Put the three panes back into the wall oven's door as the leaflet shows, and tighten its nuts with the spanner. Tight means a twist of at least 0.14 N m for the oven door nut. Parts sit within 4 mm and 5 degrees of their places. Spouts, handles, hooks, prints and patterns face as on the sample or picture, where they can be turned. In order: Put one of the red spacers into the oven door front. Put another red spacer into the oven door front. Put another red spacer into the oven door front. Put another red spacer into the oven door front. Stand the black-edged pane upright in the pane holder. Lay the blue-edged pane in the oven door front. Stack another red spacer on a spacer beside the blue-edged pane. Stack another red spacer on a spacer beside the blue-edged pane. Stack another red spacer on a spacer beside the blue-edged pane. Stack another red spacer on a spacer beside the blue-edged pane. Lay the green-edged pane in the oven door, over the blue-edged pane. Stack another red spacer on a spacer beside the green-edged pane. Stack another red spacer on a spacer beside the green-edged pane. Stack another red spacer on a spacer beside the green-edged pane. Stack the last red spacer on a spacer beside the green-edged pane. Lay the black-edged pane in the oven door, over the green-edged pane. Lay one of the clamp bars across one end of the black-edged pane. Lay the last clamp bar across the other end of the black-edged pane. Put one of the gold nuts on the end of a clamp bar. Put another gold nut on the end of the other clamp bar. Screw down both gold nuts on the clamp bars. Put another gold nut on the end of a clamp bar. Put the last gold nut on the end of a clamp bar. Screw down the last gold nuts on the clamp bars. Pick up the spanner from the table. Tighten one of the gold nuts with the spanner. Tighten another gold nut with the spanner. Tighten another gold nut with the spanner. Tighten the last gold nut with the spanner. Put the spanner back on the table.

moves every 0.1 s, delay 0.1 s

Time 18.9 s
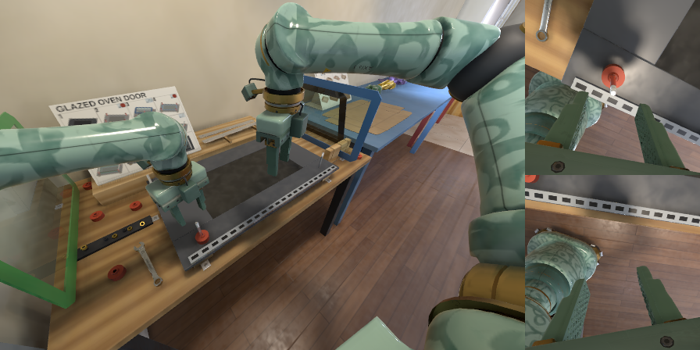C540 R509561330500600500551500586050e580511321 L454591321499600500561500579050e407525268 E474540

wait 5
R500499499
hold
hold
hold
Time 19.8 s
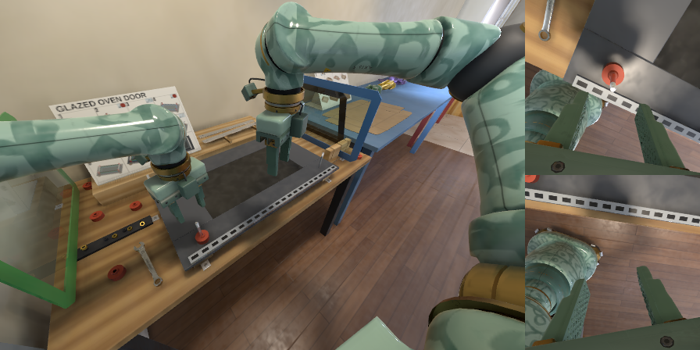C540 R509561330500600500551500586050e580511320 L454589321499600500561500579050e407524268 E474540

hold
B502498499
B504496499
L500500500 B506495498
B508493498
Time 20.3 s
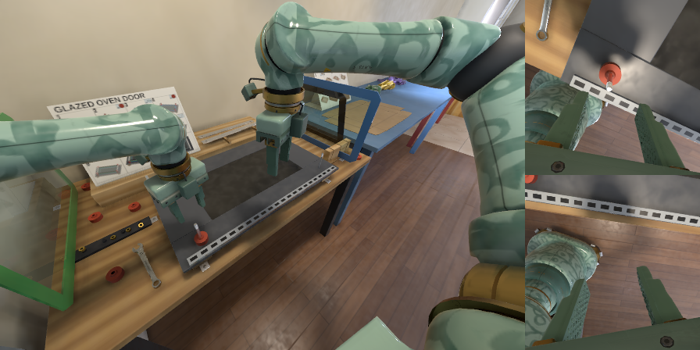C540 R509561330500600500550500586050e580511320 L454589321499600500561500579050e407524268 E474540

B510491497
R500499500 B512490496
B514488496
B515487496
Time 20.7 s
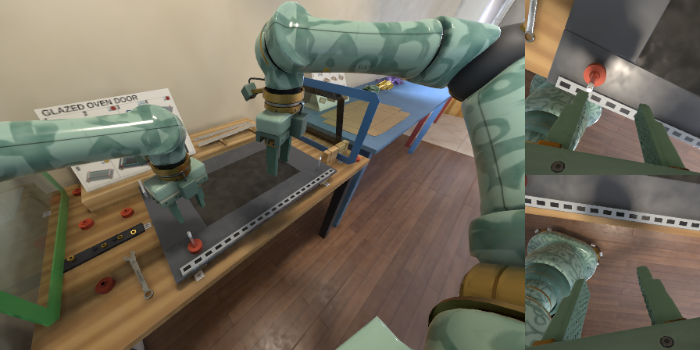C540 R508560330500600500551500586050e579511320 L454589321499600500561500579050e406524267 E474540

B517486495
B518484494
B519483494
R501500500 B521482494
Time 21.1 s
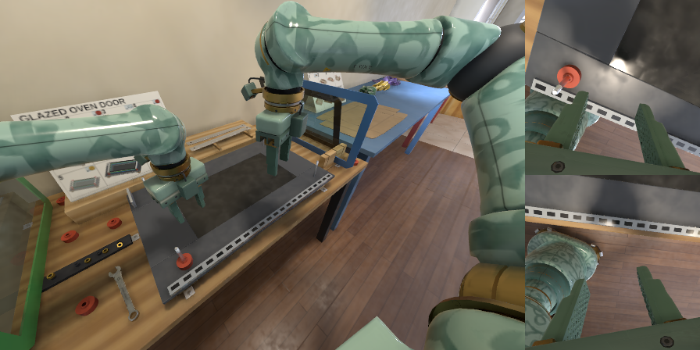C540 R509560330500600500551500586050e579511319 L454589321500600500561500579050e406524266 E474540

B522481493
B522481493
B523480493
B523479493
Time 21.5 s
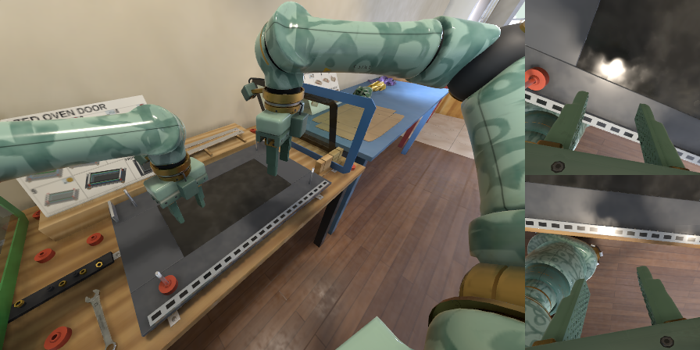C540 R509560330500600500550500586050e579511319 L454589321499600500561500579050e406524266 E474540

B523480493
B524480493
B523480493
B523479493
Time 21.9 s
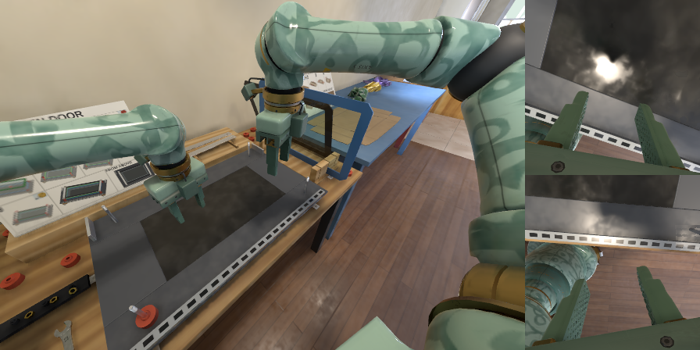C540 R509560330500600500551500586050e579511319 L454589321499600500561500579050e406524266 E474540

B523480493
B522481493
B521482494
B520483494
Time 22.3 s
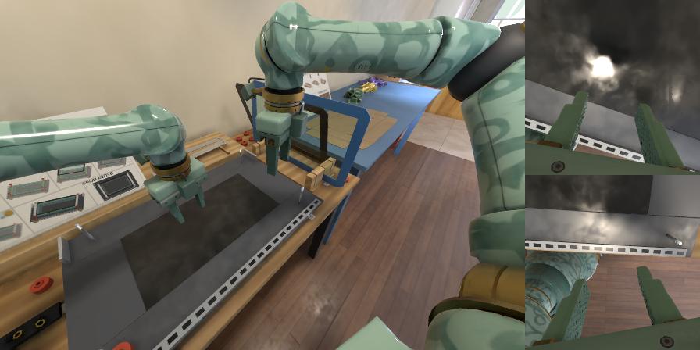C540 R509561330500600500550500586050e579511319 L454589321499600500561500579050e406524266 E474540

B519484494
B518484495
B516485495
B514487496
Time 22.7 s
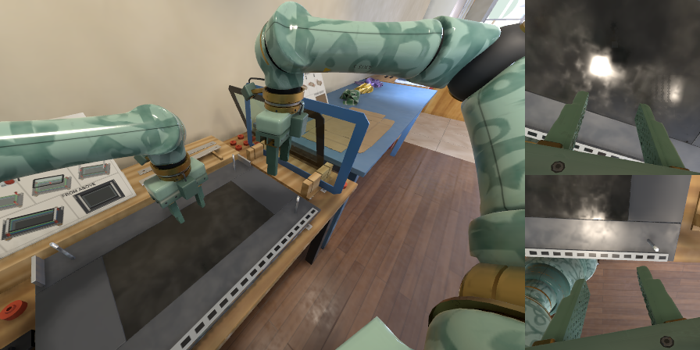C540 R509560330500600500551500586050e579511319 L454589321499600500561500579050e406524266 E474540

B513489496
B512491497
B509492497
B507494498
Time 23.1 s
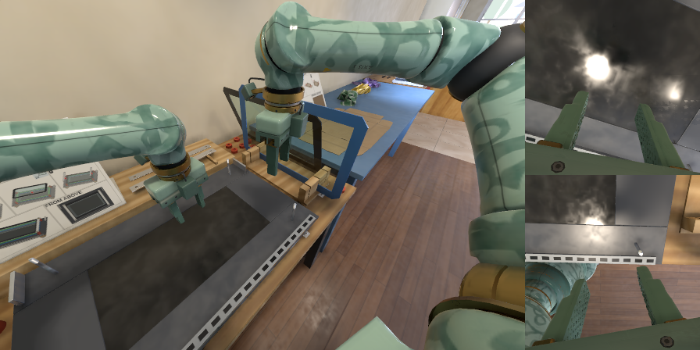C540 R508561330500600500550500586050e580511320 L454589321499600500561500579050e407524267 E474540

B505496498
B503497499
hold
hold
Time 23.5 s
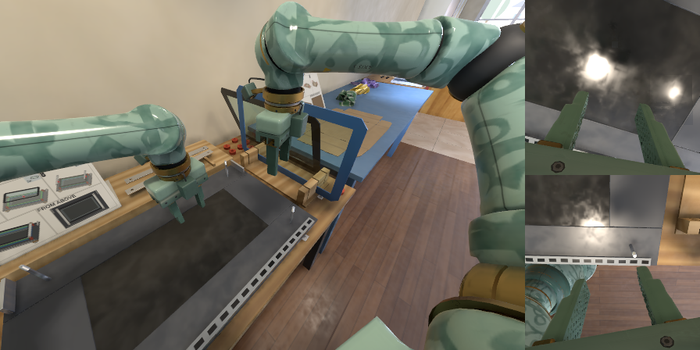C540 R509560330500600500550500586050e580511320 L454589321499600500561500579050e407524268 E474540

hold
hold
hold
hold
E511496
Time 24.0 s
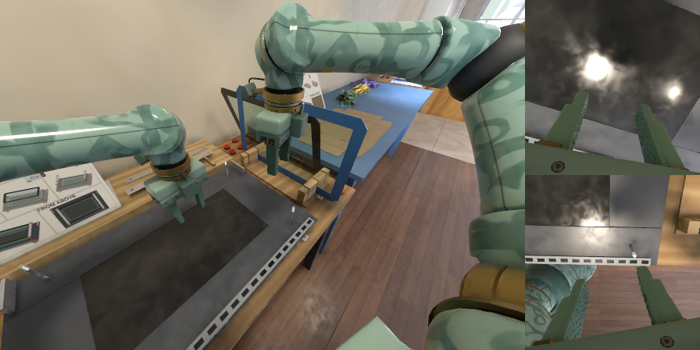C540 R509560330500600500551500586050e580511320 L454589321499600500561500579050e407524268 E474540

E536486
E566474
E586466
E586466
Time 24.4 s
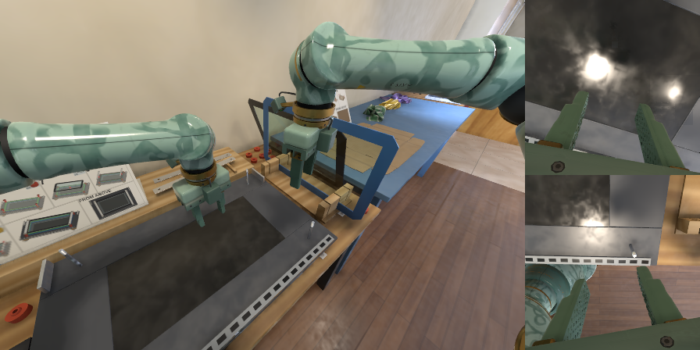C536 R526562326500600500565500576050e594512304 L471591327499600500574500567050e415525283 E484536

E564475
hold
hold
hold
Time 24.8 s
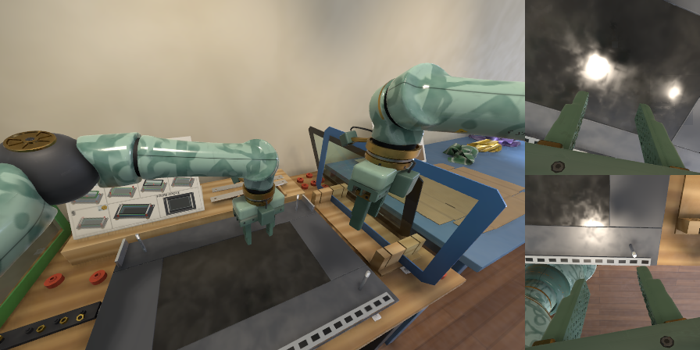C530 R551564315500600500583500556050e611515275 L498593330500600500589500545050e432527302 E500530

hold
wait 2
R500498500
R501492501503499500500
R503484503506498500500
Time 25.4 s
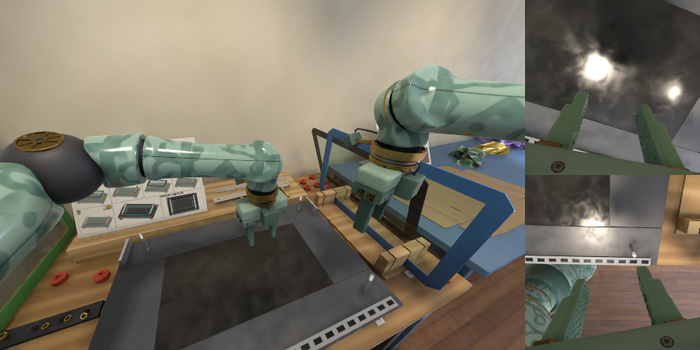C530 R551564314500600500583500555050e611515274 L499593330500600500590500544050e433527303 E500530

R506473506510498499500
R507463509513497499500
R508456511515496499500
R510454512517495499500
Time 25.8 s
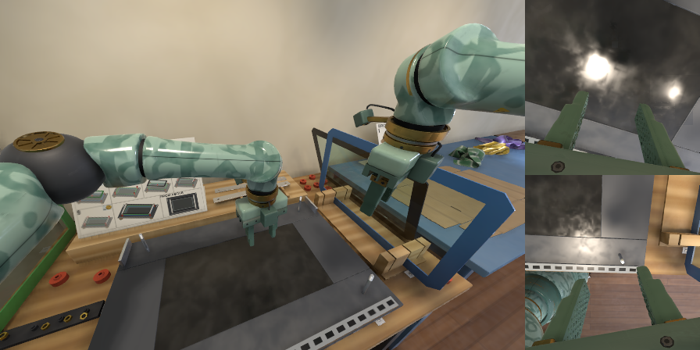C530 R554553317501599515581491558050e612511270 L499593330500600500590500544050e433527303 E500530

R511456513516495498500
R513460512514494497500
R518469512510493496500
R524478512507492494500
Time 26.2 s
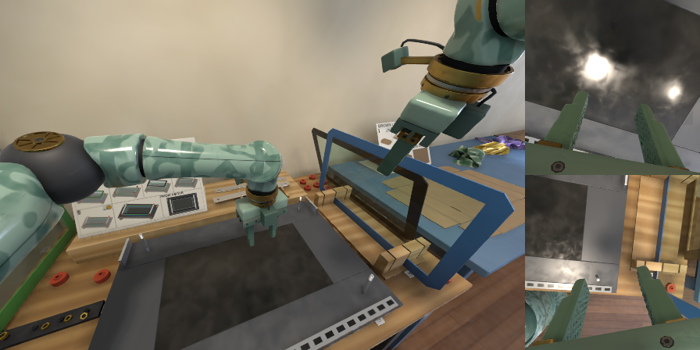C530 R559533323502593537576474560050e614507265 L499593330500600500590500544050e433527303 E500530

R530489513502490492500
R534498513498488490500
R536504513496488489500
R538506512496488488500
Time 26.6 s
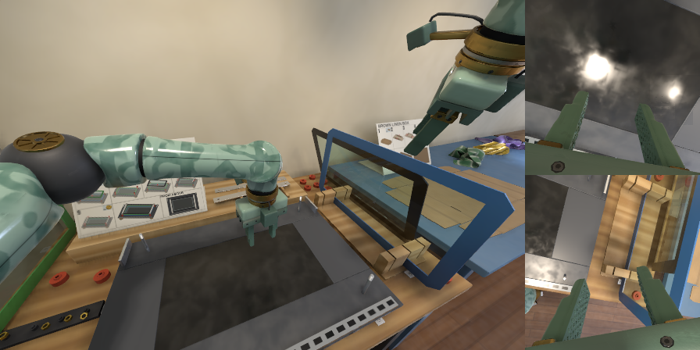C530 R572528328506591542562464570050e617510263 L499593330500600500590500544050e433527303 E500530

R539506512496488488500
R539507512495488488500
R539508512495488490500
R538510512496488493500
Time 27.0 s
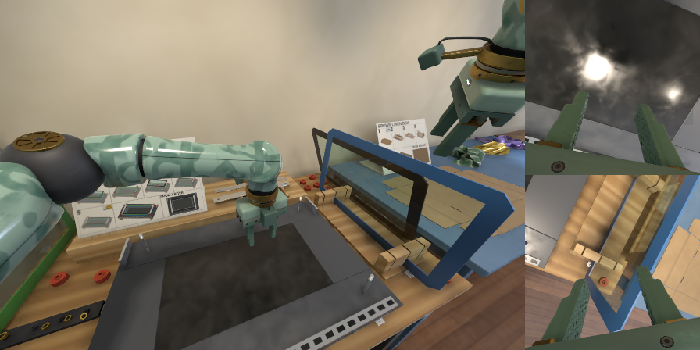C530 R589531334515592536541461583050e619515264 L499593330500600500590500544050e433527303 E500530

R538513511497487497500
R538516510497487500500
R538519509497487504500
R538521509497486508500
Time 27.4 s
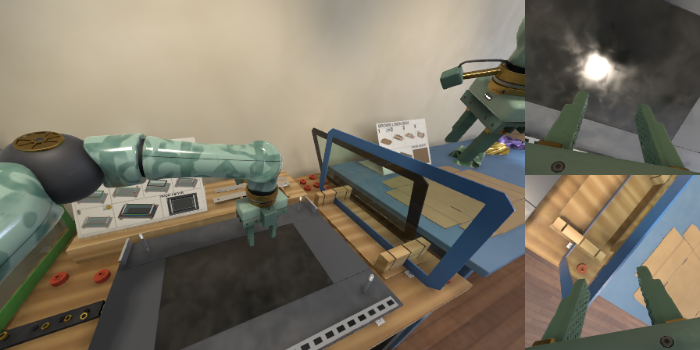C530 R607537339513593533521465591050e623523264 L499593330500600500590500544050e433527303 E500530

R538524507497486510500
R535528505497487509500
R530535501496488508500
R524541497495489507500
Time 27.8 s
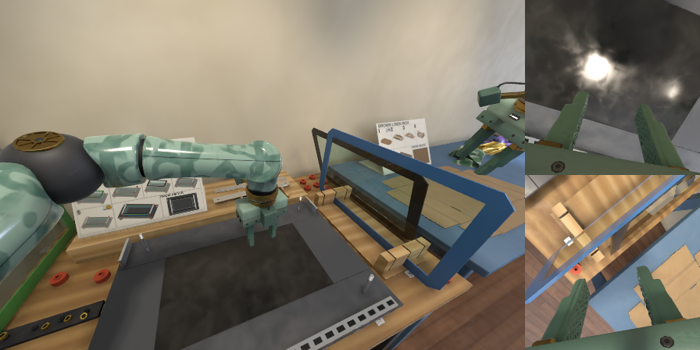C530 R623548342493595529506471596050e625531263 L499593330500600500590500544050e433527303 E500530

R517545493495492504500
R511547490495494502500
R508548488494495501500
R507548488494495501500
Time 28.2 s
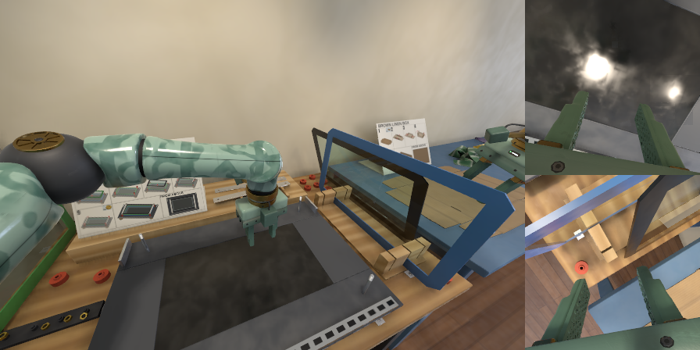C530 R632568339482596519495479598050e627539262 L499593330500600500590500544050e433527303 E500530

R506548488494495502500
R507549488494496502500
R507550487494495501500
R507549487495495501500
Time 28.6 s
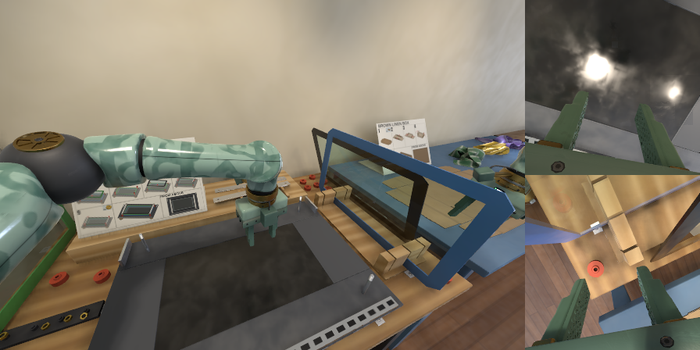C530 R635590334479597509488489599050e628547260 L499593330500600500590500544050e433527303 E500530

R507549488495495501500
R507547488494496501500e495513507
R505544491495497501500
R504539494497498501500
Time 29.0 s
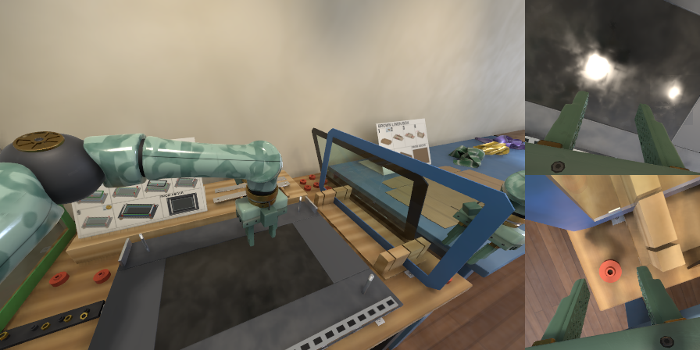C530 R638612329476597498481497598050e627554262 L499593330500600500590500544050e433527303 E500530

R502530496499498500500
R500518498
R500509499
hold
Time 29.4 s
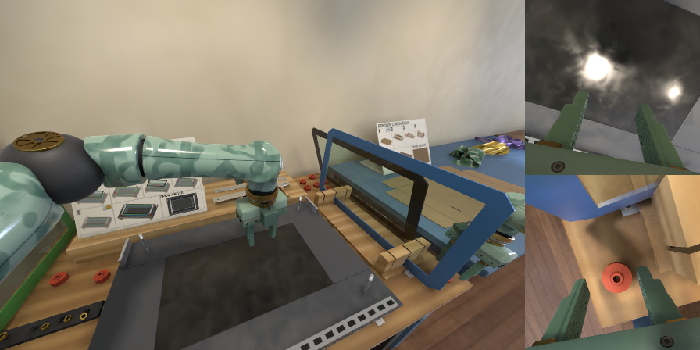C530 R639626327476597495478499597050e625560264 L499593330500600500590500544050e433527303 E500530

hold
hold
R500505500
R501512501
